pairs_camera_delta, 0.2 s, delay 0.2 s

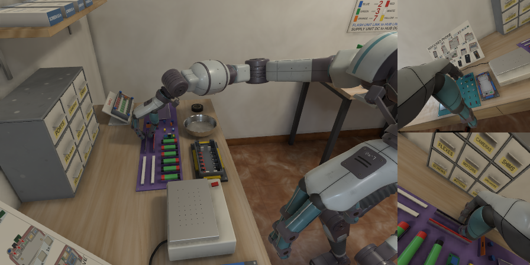R -222 6 1031, -8 83 55, -99 1 -15, 10, tips 21 43 153, 34 73 154, 9 73 154. L 193 154 399, 0 83 56, 95 -18 26, 119, tips 22 14 152, 30 -130 154, 6 -130 154. Base. Camera 621, 0 -83 -56

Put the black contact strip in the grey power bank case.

R: position x=+0 y=+0 z=+0 grip=-10 thumb thumb_x=+0 thumb_y=+5 thumb_z=+0 index index_x=+0 index_y=-5 index_z=+0 middle middle_x=+0 middle_y=-5 middle_z=+0 | L: position x=+0 y=+0 z=+0 | base forward=+0 left=+0 turn_left=+0.0
